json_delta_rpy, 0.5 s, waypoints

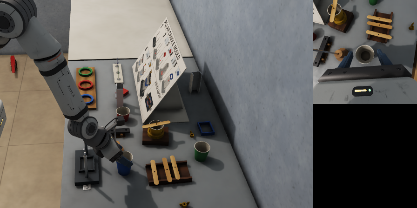R 600 -45 880, 54 23 -81, 40 -92 1, 74. Base. Camera 580 -945 1821, 10 78 -62, 99 -8 6

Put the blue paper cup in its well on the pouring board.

{"arm": {"position": {"x": 5.4, "y": 2.8, "z": -12.5}, "rotation": {"roll": -0.3, "pitch": -0.2, "yaw": -0.6}}, "base": {"forward": 0.1, "left": 0.0, "turn_left": 0.0}}
